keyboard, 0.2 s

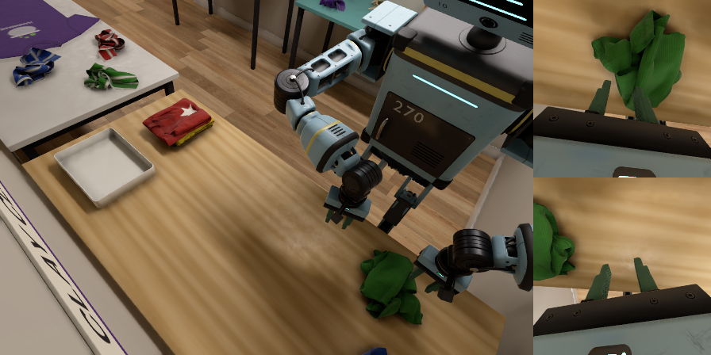R 277 714 423, 0 100 1, -92 0 39, 40. L 495 739 261, 0 100 1, -72 -1 69, 38. Base. Camera 844, 8 78 62, 100 -10 0

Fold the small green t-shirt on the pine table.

L> f1
